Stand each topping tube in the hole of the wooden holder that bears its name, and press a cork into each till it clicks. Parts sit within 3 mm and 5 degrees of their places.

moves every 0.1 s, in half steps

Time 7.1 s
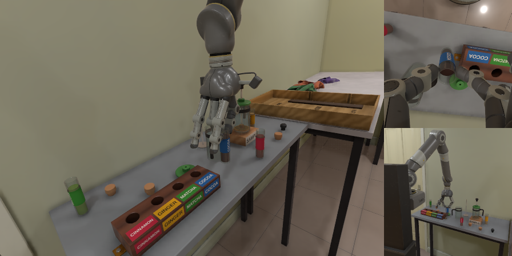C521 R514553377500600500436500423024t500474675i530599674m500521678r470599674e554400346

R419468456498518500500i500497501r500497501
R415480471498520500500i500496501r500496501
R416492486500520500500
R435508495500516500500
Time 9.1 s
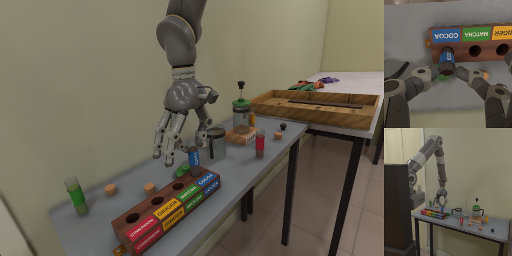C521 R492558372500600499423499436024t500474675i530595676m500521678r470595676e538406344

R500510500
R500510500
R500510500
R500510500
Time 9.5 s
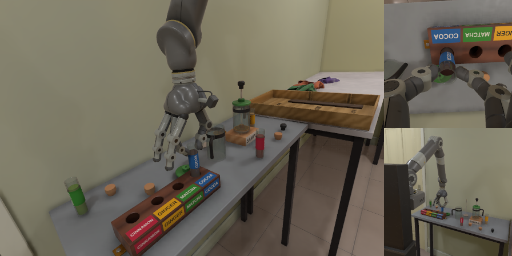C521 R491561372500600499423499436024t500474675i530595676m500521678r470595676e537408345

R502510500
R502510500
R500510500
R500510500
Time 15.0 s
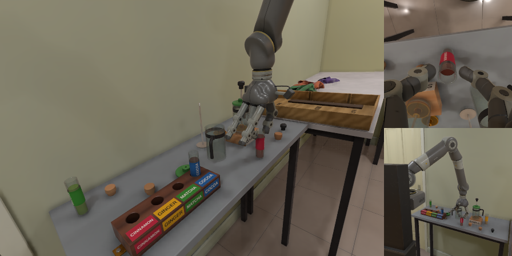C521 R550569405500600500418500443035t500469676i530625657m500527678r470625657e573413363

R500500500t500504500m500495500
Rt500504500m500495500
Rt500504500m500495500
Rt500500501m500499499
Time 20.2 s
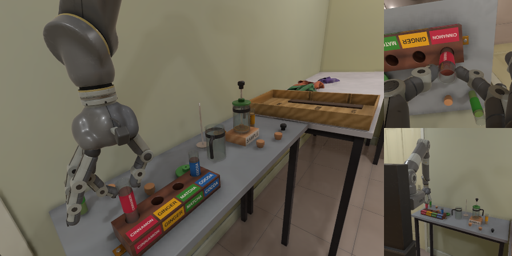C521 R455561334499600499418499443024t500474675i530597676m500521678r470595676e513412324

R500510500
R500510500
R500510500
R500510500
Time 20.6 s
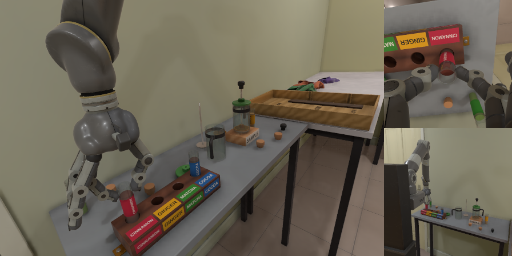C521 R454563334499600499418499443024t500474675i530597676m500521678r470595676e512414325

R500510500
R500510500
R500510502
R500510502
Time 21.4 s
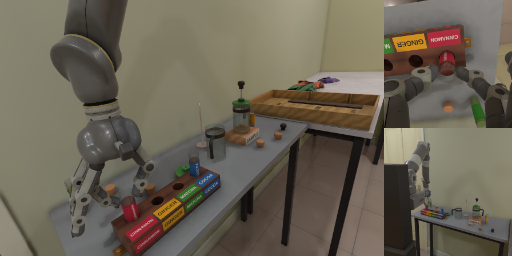C521 R454567334499600499418499443024t500474675i530597676m500521678r470595676e510416325

hold
Rt500510497m500485495
Rt500504499m500493498
R500498500t500499500m500501500
Rt500498500m500502500
R500500500t500497500m500502500
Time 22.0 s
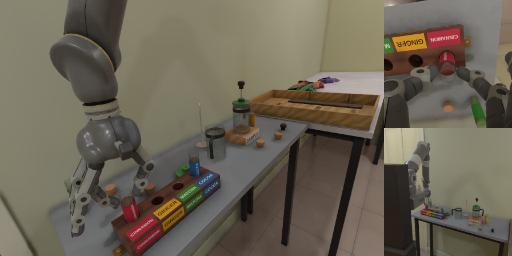C521 R454567334499600499418499443028t500472675i530597676m500524678r470595676e510416325

Rt500496500m500503500
Rt500490500i500510494m500511500r500511494
Rt500492500i500517490r500520489
Ri500520487m500508500r500518490
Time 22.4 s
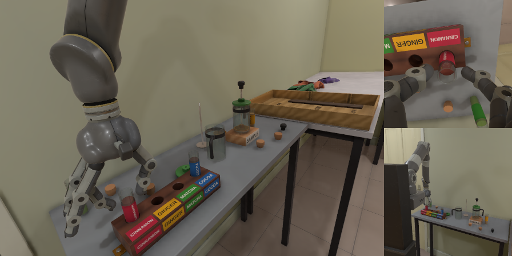C521 R454567334499600499418499443046t500464675i530609669m500533678r470609669e510416325

Ri500516489r500514491
R500498500i500511491r500512491
R500488500i500507494
R500476500r500506495
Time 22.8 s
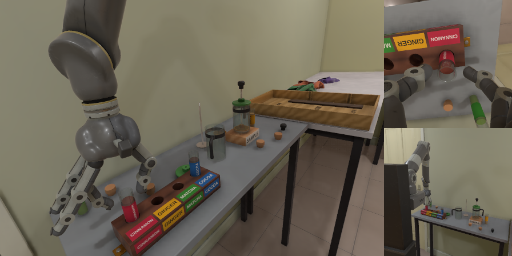C521 R454565334499600499418499443049t500463675i530620661m500535678r470623659e511415325

R490468505i500503497
R475464513i500505496
R448468523
R425476532500500498500
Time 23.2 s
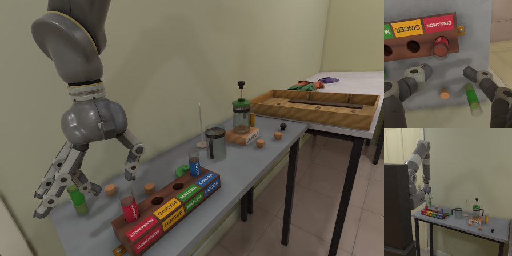C521 R446558338499600499418499443049t500463675i530623659m500535678r470624657e512414325

R410486539
R404496542
R404504544
R408508542502500500500
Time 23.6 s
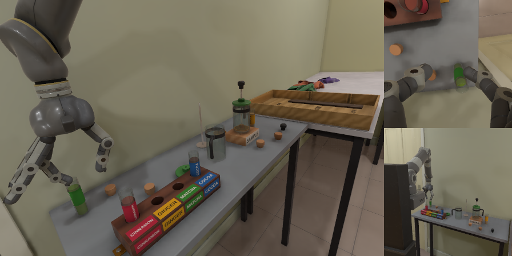C521 R425557347500600499418500443049t500463675i530623658m500535678r470624657e504428327

R419508536
R435508529
R456506521
R475506511
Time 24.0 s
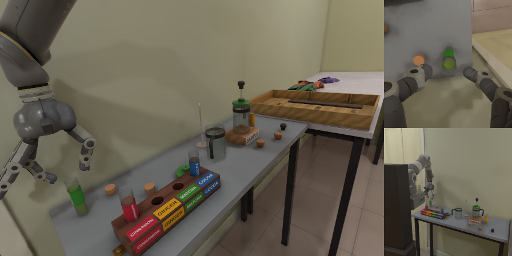C521 R413559353501600500418500443049t500463675i530623658m500535678r470624657e496443327

R488502505
hold
hold
hold
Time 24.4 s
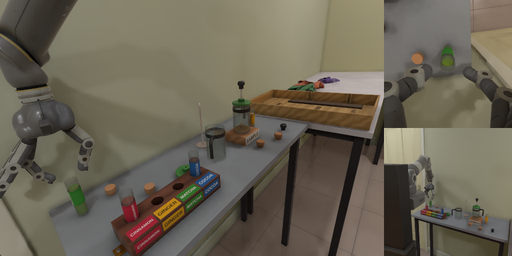C521 R412559353500600500418500443049t500463675i530623658m500535678r470624657e496445327

R500510500
R498522500
R498532502
R500534502t500503500i500501498m500496500
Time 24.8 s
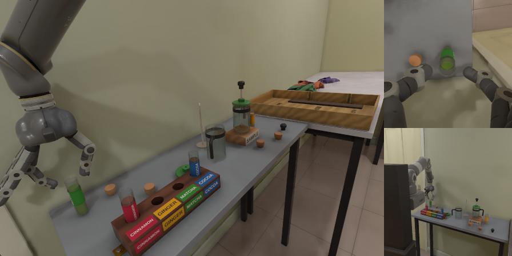C521 R412565353500600500418500443049t500463675i530623658m500535678r470624657e495448327

R502530500t500504500m500495500
R502524500m500495500
R500514500t500504500m500495500
R498506500t500504500m500495500
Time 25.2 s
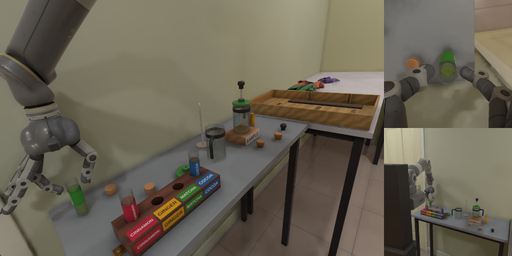C521 R412569353500600500418500443038t500467675i530619662m500529678r470624657e494452327

R500502500t500504500m500495500
Rt500504500m500495500
Rt500504500m500495500
Rt500504500m500495500
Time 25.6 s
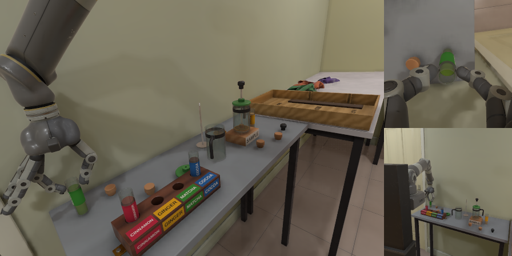C521 R412569353500600500418500443028t500472675i530619662m500523678r470624657e494452327

R500500500t500504501m500495500
Rt500501500m500496499
Rt500505498i500503498m500490496r500497502
Rt500509496i500498501m500484493r500493506
R500498500t500511496i500494504m500483493r500493506
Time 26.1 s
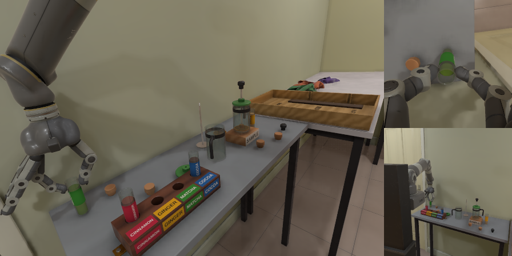C521 R412569353500600500418500443025t500473675i530618663m500521677r470620661e494452327

R500490500t500511497i500492506m500483494r500492506
R506480501500502500500i500492505r500492506
R526474503500510500500i500492505r500492506
R551472505500518500500i500492505r500492505
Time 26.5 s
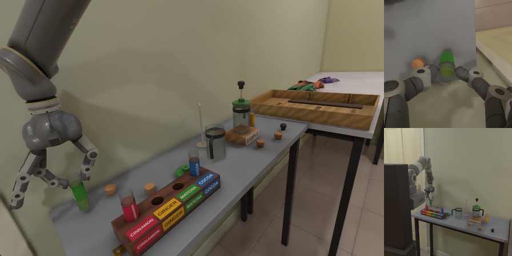C521 R416565354500600500415500447025t500473675i530608669m500521678r470611668e496447328

R575470506500524500500i500492505r500492505
R591466507500530500500i500492505r500494504
R600464510500532498500i500492504r500493504
R601464508498534498500r500496502
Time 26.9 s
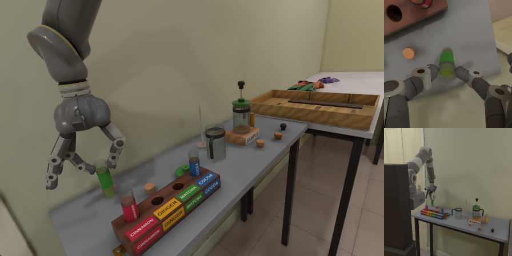C521 R436558356500600500405500468025t500473675i530598675m500521678r470602674e505427330

R604468509498534498500
R604470509500534498500i500497501r500498501
R603474507500534498500
R603480507498534498500
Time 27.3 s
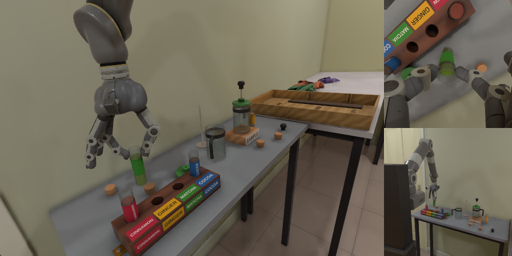C521 R459552357499600500400499494025t500473675i530595676m500521678r470599675e517411329

R601488508498534498500
R593496509500532498500
R575508506500524498500
R551516505500516498500
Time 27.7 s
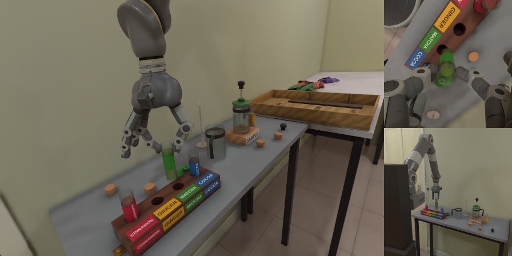C521 R477552359500600500401500515025t500473675i530594676m500521678r470599675e526403329

R524522504500508498500
R508520501
R502512500
hold
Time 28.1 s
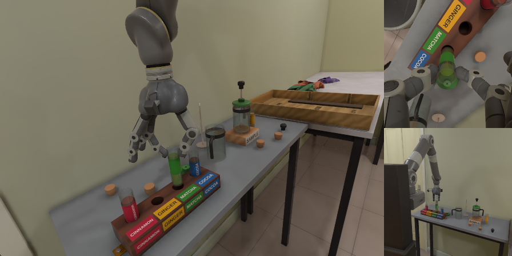C521 R479556359500600500402500517025t500473675i530594676m500521678r470599675e525404330

hold
hold
R498502500
R498506500498500500500
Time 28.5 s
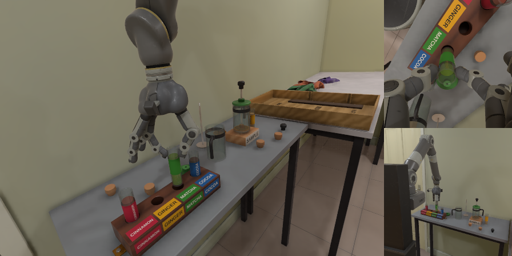C521 R479556359500600500402500517025t500473675i530594676m500521678r470599675e525404330

R500508500
R500510500
R500510500
R500510500
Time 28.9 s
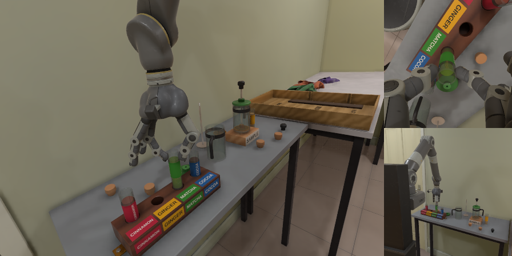C521 R479559359500600499402500517025t500473675i530594676m500521678r470599675e524406331

R500510500
R500510500
R500510500
R500510500
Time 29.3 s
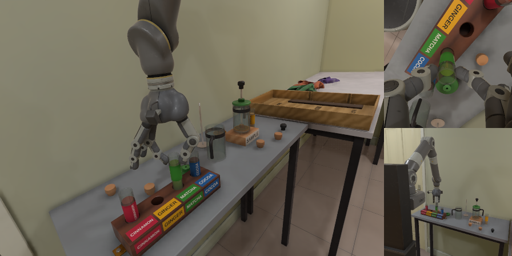C521 R479561359500600499402500517025t500473675i530594676m500521678r470599675e523408332

R500510500
R502510500
R502512500
R500512500
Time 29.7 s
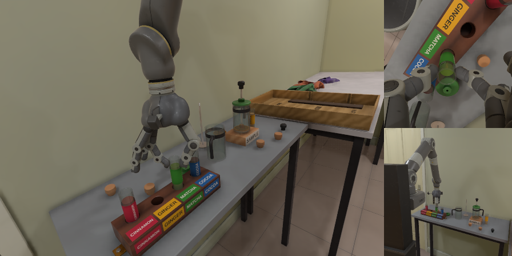C521 R479564359500600499402500517025t500473675i530594676m500521678r470599675e522409333

R500510500
R500510500
R500510500
R500510500
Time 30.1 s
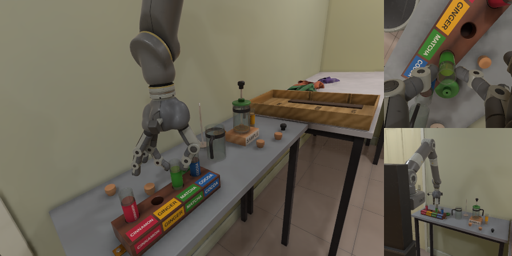C521 R479566360500600499402500517025t500473675i530594676m500521678r470599675e521411334

R500510500
R500506500
R500502500
hold
hold
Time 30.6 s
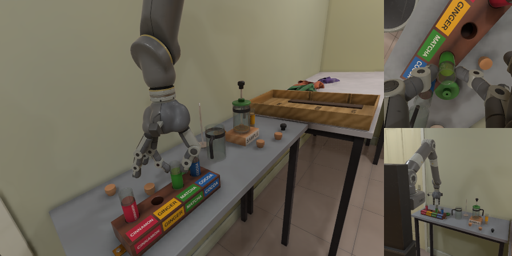C521 R479567359500600499402500517025t500473675i530594676m500521678r470599675e520412334

Rt500507498m500490497
R500498500t500502499m500497499
Rt500499500m500501500
Rt500497500m500502500
Rt500496500m500503500
Rt500494500i500504498m500506500r500503498
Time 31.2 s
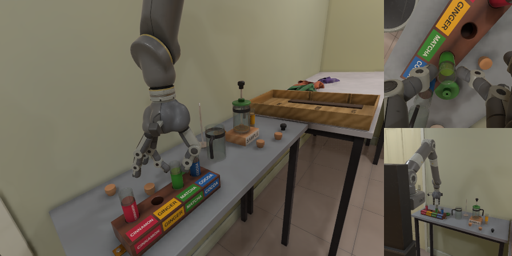C521 R479567359500600499402500517030t500470676i530594676m500524678r470599675e520412334

Rt500490500i500515492m500511500r500514491
Rt500494500i500520489r500519487
Ri500519488r500516489
R500498500i500514490m500503500r500512491
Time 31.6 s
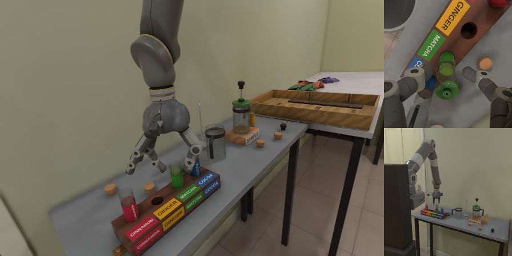C521 R479567359500600499402500517048t500463676i530614666m500534678r470616664e520412334

R502488500i500510492r500508494
R502476500r500505496
R511464507500504500500i500504497r500503498
R522456516500508498500
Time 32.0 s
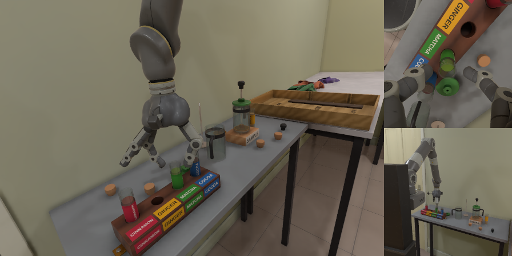C521 R480562360500600499402500519049t500463676i530624658m500535678r470624658e523408333

R539448532500512500500r500501499
R557444544500516500500
R568444553498520500500
R570446557498522500500
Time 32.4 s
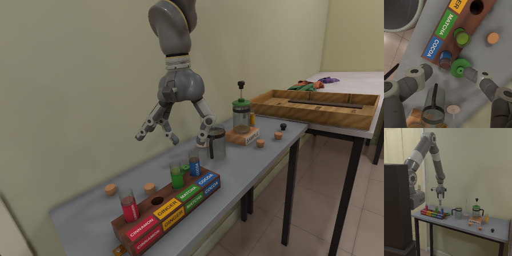C521 R491550369500600499405500530049t500463676i530625657m500535678r470624657e534400333

R568448559500522498500
R566448560500520498500
R565450562500522498500
R565452566500522500500
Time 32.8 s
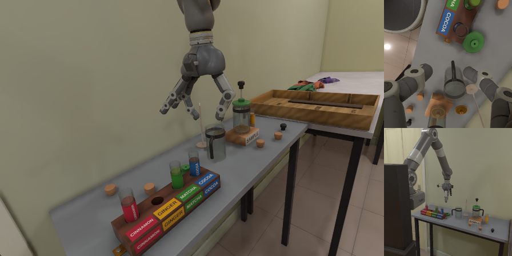C521 R506539382500600499411500546049t500463676i530625657m500535678r470625657e545394333

R563454570500522500500
R565456570500522498500
R564456572500522498500
R560458572500524500500
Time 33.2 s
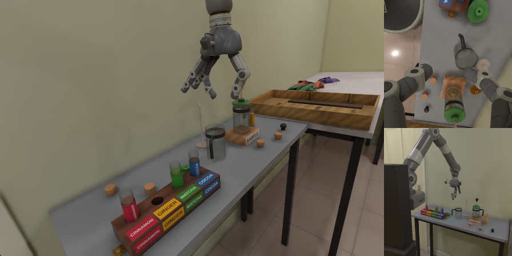C521 R520529398500600499420500560049t500463676i530625657m500535678r470625657e553392334

R560462574500524500500
R560464576500524498500
R559466580502524498500
R555470583502524500500
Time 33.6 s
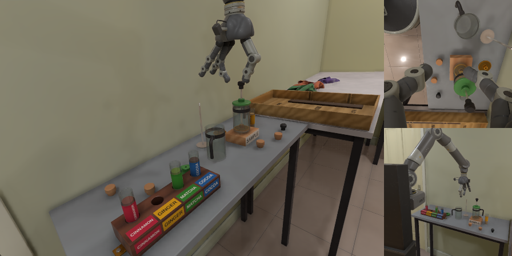C521 R534520415500600499433501574049t500463676i530625657m500535678r470625657e557393339

R555476585500524500500
R555482587500524500500
R553492589502524500500
R549502589502524500500
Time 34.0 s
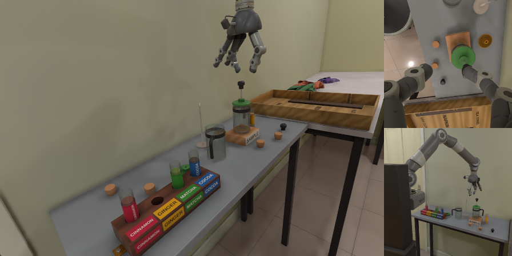C521 R546516434500600499448501585049t500463676i530625657m500535678r470625657e560401349

R547518588502524500500
R543534586502522500500
R536552581502520500500
R531566571502518500500
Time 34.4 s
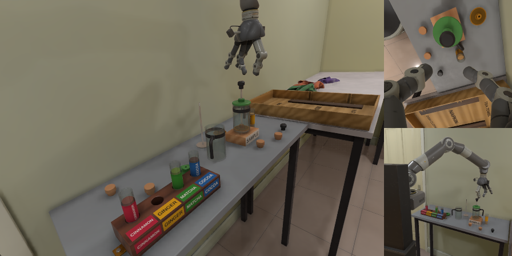C521 R555523453500600499463501593049t500463676i530625657m500535678r470625657e562416363

R526580560502516500500
R521588548502512500500
R514594535502508500500
R509594525504506500500
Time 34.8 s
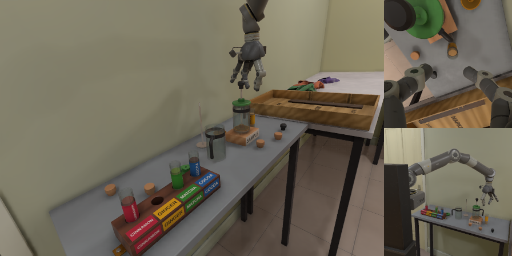C521 R560542464500600499473502596049t500463676i530625657m500535678r470625657e563436374

R506584516504504500500
R501570508
R498548504
R498528500
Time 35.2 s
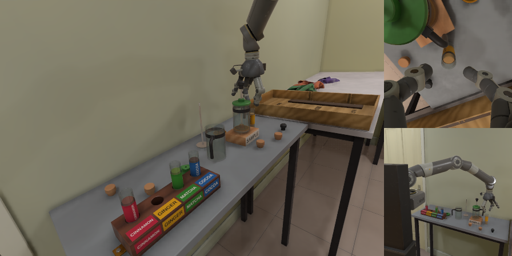C521 R561557467501600499474501597049t500463676i530625657m500535678r470625657e564447378

R500512500
hold
hold
hold
hold
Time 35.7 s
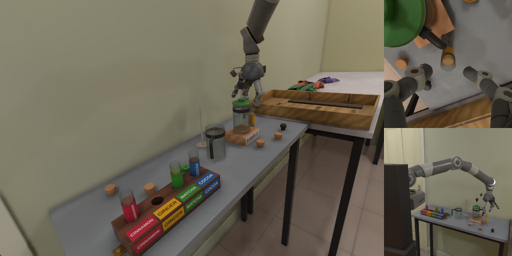C521 R561559467500600500474500597049t500463676i530625657m500535678r470625657e564447378

hold
R498498498
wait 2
R500500500
hold
